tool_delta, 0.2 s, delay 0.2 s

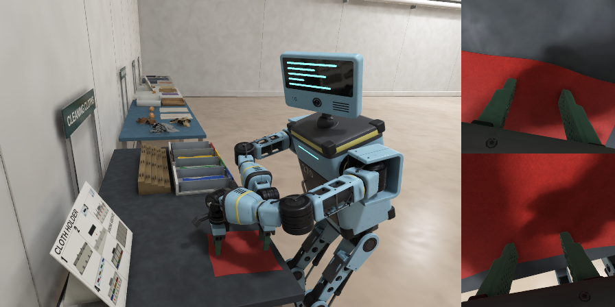R 160 724 951, 0 100 0, -18 0 98, 52. L -27 725 917, 0 100 0, -18 0 98, 52. Base. Camera 743, 1 34 94, 100 -4 0

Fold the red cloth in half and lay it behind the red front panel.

R500500514500500500500 L499500514500501500500 B500500500
